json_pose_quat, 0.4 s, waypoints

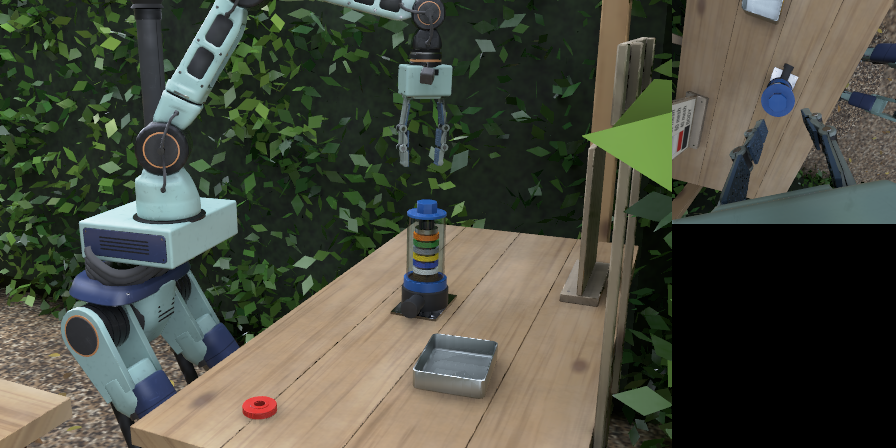R 520 192 1086, -2 -1 -100, -84 -54 2, 60. Base. Camera 877 -1241 1344, -34 90 -26, 93 35 -1
{"arm": {"position": [0.520, 0.192, 1.086], "rotation": [0.006, 0.876, -0.482, -0.006], "gripper": 0.060}, "base": [0.000, 0.000, 0.000]}

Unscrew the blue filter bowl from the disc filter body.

{"arm": {"position": [0.537, 0.188, 1.036], "rotation": [0.006, 0.794, -0.608, -0.001]}}
